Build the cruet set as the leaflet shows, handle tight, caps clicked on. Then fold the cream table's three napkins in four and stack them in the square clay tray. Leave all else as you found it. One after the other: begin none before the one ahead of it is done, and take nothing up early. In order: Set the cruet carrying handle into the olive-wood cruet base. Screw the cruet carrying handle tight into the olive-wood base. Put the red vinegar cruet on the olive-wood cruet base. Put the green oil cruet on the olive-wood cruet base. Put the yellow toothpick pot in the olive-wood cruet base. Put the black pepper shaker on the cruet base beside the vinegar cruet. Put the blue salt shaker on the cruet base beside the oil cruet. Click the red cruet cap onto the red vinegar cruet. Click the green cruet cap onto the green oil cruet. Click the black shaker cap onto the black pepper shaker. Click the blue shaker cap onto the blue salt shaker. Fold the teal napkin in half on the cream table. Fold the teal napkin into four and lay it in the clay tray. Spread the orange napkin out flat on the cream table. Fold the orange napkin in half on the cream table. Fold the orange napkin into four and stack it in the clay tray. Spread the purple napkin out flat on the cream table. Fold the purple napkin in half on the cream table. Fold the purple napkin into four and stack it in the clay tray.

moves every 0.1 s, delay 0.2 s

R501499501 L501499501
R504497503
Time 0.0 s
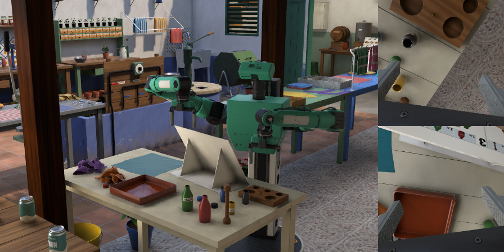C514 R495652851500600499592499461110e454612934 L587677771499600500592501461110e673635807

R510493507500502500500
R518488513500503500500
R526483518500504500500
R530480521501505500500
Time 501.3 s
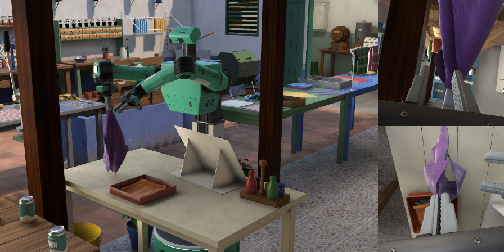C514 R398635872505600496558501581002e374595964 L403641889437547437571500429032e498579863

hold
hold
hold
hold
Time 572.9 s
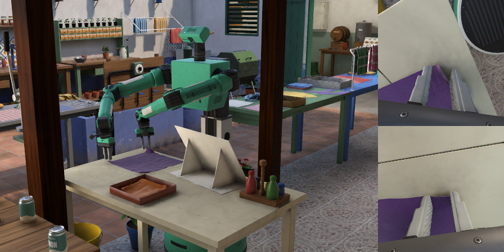C514 R382720930508599492426511566026e377639999 L433720985508599492598493518026e481631921

R509482493504499504500 L509483491504509503500
R512478491505500505503 L512479489505512504503
R517477488504500505500 L514478486505515504500e517483474
R519479486503500504500 L516480484504516503500
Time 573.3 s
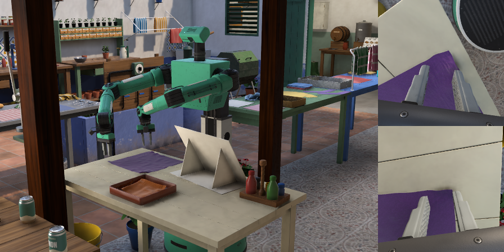C514 R383713929505600495426507566033e377635999 L435714984505600495599495510033e484627916

R521483484 L518483482502516501500
R522485482 L519485480501516500500
R524487481 L519486479500517500500
R525487481500500500503 L519488478500517500503
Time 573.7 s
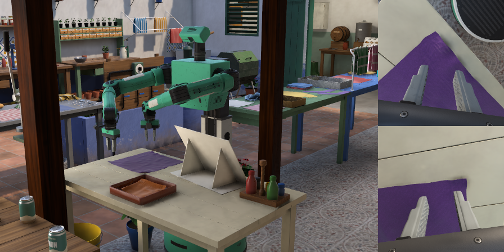C514 R390705923500600499425500567036e379631999 L441706978500600499599500487036e491620906

R524487481 L520488478500517500500
R524487480 L520488478500517499500e521485481
R524488480 L520487478500517499500
R524488481 L519487478500517499500
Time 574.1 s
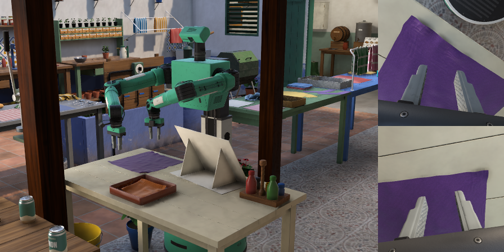C514 R400700915500600500425500567039e383630999 L449700968500600500593500463039e500615897

R522488483 L518488480500516500500
R520489485 L516490483500514500500
R515492489 L513492487500510500500
R510494493 L509494491500507500500
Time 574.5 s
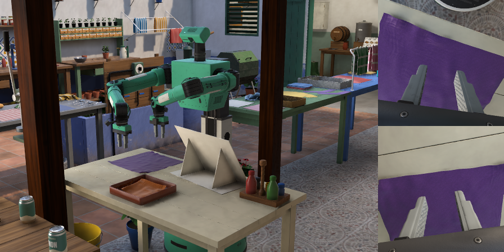C514 R409696907500600500425500567039e388628997 L457695959500600500581500442039e509609890

R505497497
L501499500500501499500
hold
hold
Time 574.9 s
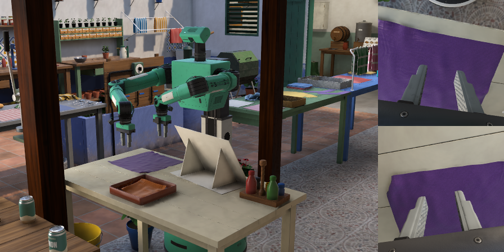C514 R414693903500600500425500567039e391627993 L461693955500600500574500433039e515607887

R501505502500500500503 L501506501500500500503
R501512503 L502513502
R500521504500501500500e502506500 L502521504500501500500e495512503
R500526505e503511499 L501526505e494514504
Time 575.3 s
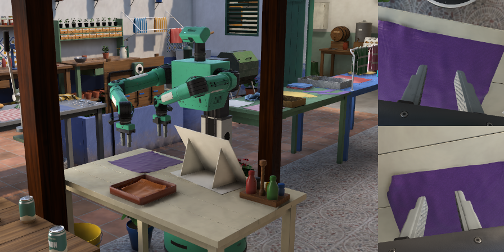C514 R414694903500600500425500567041e391628993 L460694955501600500574499433041e514608887

R500530506500501500500e503509499 L501530505500501501500e494519504
R500533507500501500504e504520501 L502532505500501501504e495523504
R499532506500501501500 L502533505e495524505
R500532506500501501500 L502533505500501500500e495523505
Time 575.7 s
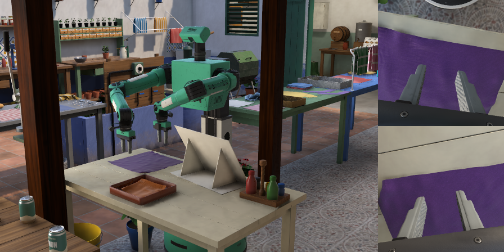C514 R414705905501600500426500567042e391631994 L461705957501600500574500432042e512614889

R500529504 L502530503e497520504
R500527503 L502526502
R500519501 L501519501
R501513501 L501513501
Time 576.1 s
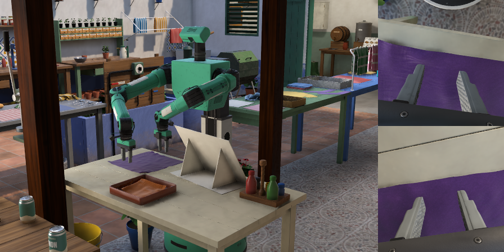C514 R413719907500600500427500568046e393639995 L461719958500600500573500431046e510623891

R501506501 L501507501
R501501501 L501502501
hold
hold
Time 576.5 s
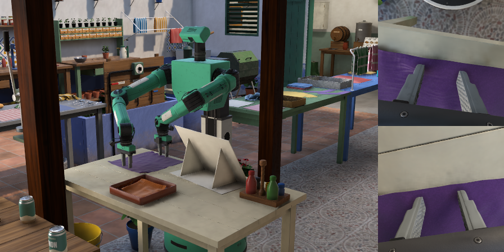C514 R413725907500600500427500568046e394642994 L461725958500600500573500431046e509628892

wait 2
R501500501 L501500500
R501502501 L501501500
R501503501 L500502501
R501503500 L500502501
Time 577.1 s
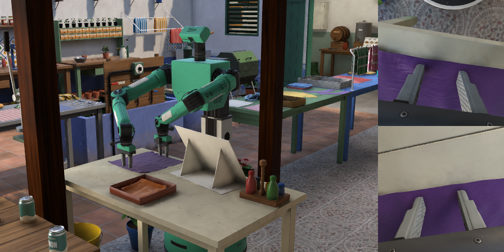C514 R413725907500600500427500568046e394642994 L461725958500600500573500431046e509628892

R500502500 L501502501
R501502501 L501502500
R501503501 L501502500
R500503501500501500490 L501503500500500500490
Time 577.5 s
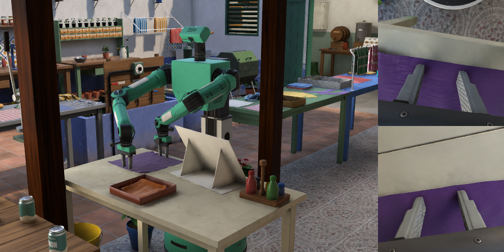C514 R413726907500600500427500568046e395643994 L461726959500600500573500431046e509629892

hold
R501502501501500500500 L501502500
R501502501501500500497 L501502500500500500497
hold
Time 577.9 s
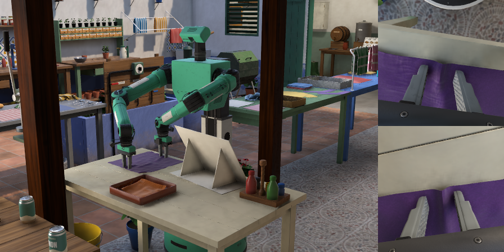C514 R413726907500600500428500569036e395643994 L461726959500600500573500431036e510629892

hold
R500503502500500500490 L501502500499500500490
hold
R500502502501500500497 L501502500500500500497
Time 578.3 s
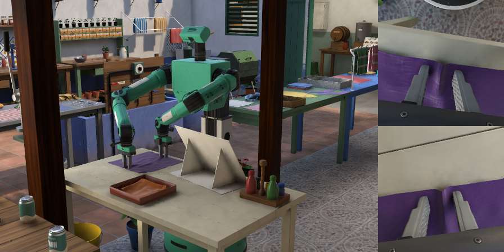C514 R413726907500600500427500569025e395643994 L461726959500600500573501431025e510629892

R500502501501500500490
R501502501500500500490 L501502500500500500490
hold
R500502501500500500494 L501501500500500500494
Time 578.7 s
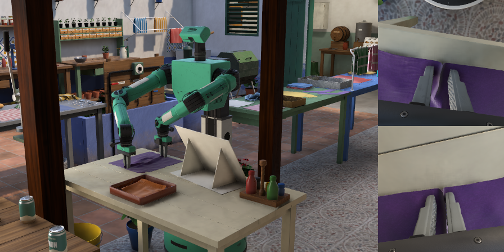C514 R413726907500600500427500569012e395643994 L461726959500600500573501431013e510629892

R501503501501500500494 L501502500500500500494
R501502501 L501502500500500500495
hold
hold
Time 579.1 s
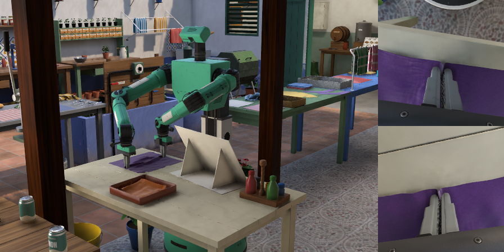C514 R413726907500600500427500569003e395643994 L461726959499600500573501431002e510629892

hold
hold
R501503501500500500500
hold
R501502501
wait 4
R501503501
hold
R501502501
hold
hold
R501503501
hold
R501502501
hold
hold
R501503501
hold
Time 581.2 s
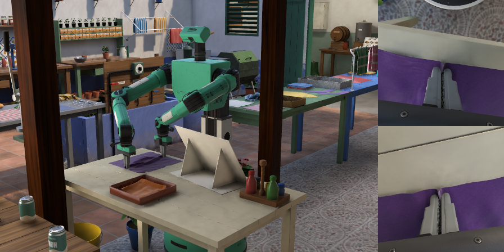C514 R413726907500600500427500569003e395643994 L461726959499600501573501431002e510629892

R501502501
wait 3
R501503501
hold
R501502501
hold
hold
R501503501
hold
R501502501
hold
L501503500
R501503501
L501502500
R501502501
hold
hold
R501503501
hold
R501502501
hold
hold
R501503501
hold
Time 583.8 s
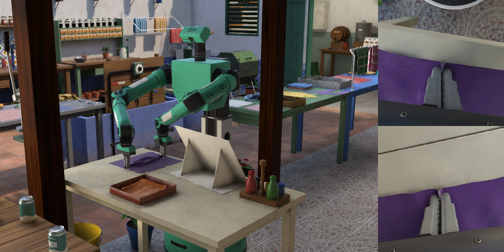C514 R413726907500600500427500569003e395643994 L461726959499600500573501431002e510629892

R501502501
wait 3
R501498501 L501498500
R502492500 L502492500499500500500
R502484499 L502484500
R502477499 L502478500
R503474499 L502475499500500499500
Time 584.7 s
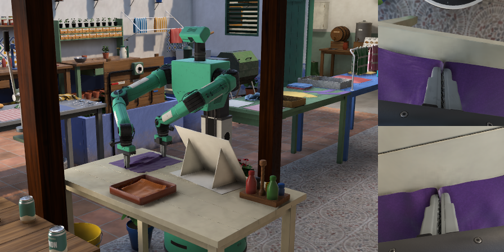C514 R413725907500600500427500569002e395643994 L461724958500600500573500431002e510628892

R504474498 L504475498
R505475496 L504475496e505482495
R505475495 L505475496500499500500e506482495
R506474495500499500500 L505475495e507482495
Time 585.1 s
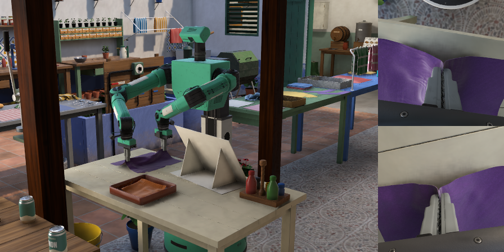C514 R414714906500600500427500569002e393638994 L462714957500600500573500431002e511622890

R506474494 L505475496
R507474494 L505475496500499500500
R507476495 L505475496
R506475495500499500500 L505475495
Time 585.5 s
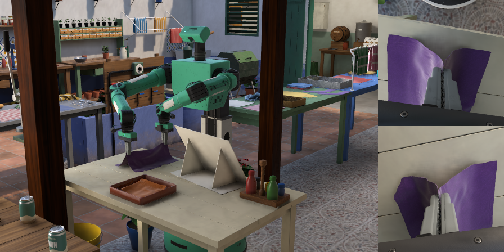C514 R416704903500600500427500568002e393632992 L464704955500600500573500432002e514614887

R505475494 L505475495
R506474494 L505475496
R506474495 L505475496500499500500
R506477496 L505477496e510483497
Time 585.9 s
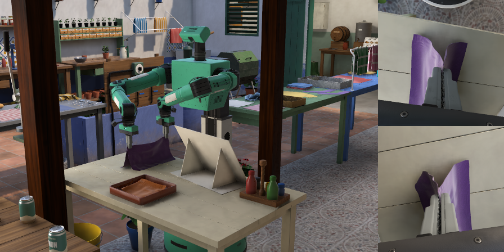C514 R418694901500600500426500567002e393628990 L466694953500600500574500432002e519608885

R504479496500499500500 L504480497
R504484497 L503484498
R502488498 L502489499
R502495500 L502494500
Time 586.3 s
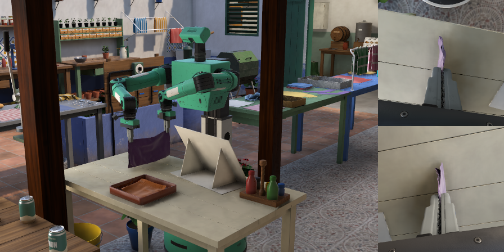C514 R420686899500600500426500567002e394624988 L468685952500600500574500433002e523601884

L501498500
R501499501
hold
hold
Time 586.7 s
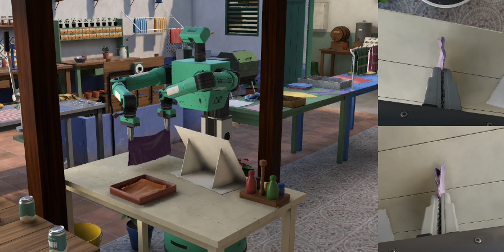C514 R421683898500600500426500567002e395622988 L468683951500600500574500433002e524599883

hold
hold
L501499502
hold
hold
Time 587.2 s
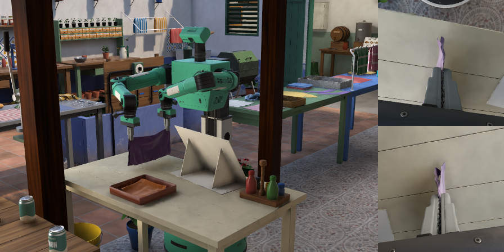C514 R421683898500600500426500567002e395622987 L468683951500600500574500433002e524599883

hold
hold
R492496509 L496496504500499500500
R488493513 L494493506
R503491499 L501493499
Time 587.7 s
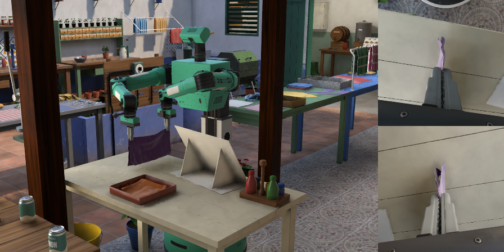C514 R421683898500600500425500567002e395622987 L468683951500600500574500433002e524599883

R521494483 L510495492
R509500493 L505500496
R486505514 L495505506
R489505511 L495505506
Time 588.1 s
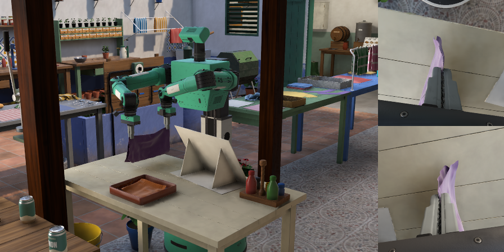C514 R423680897500600500425500567002e395621986 L469680950500600500575500434002e526598883

R508502494 L503502499
R514499490 L507499495
R504498499 L504499499
R496499505 L499499503
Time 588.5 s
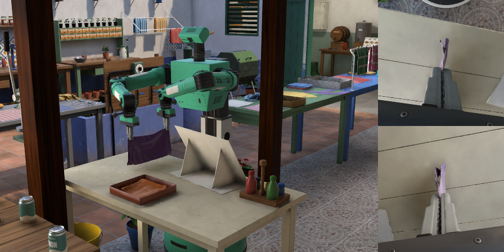C514 R421682898501600500426500567002e395622987 L468682951501600500575499434002e525600883

R496499505
hold
hold
hold
